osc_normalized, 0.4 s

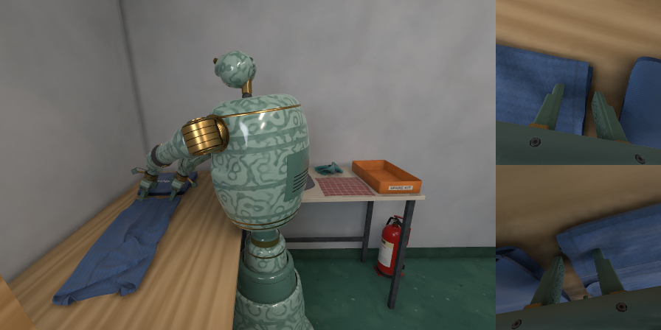R 553 52 818, 40 27 -87, -56 83 0, 37. L 676 147 826, 37 27 -89, 57 -82 -2, 37. Base. Camera -476 721 1357, 58 -76 -31, -80 -59 -4

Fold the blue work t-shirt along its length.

[-0.002, 0.003, 0.078, 0.000, 0.000, 0.000, 0.32, -0.018, -0.011, 0.079, 0.000, 0.000, 0.000, 0.32, 0.000, 0.000, 0.000]
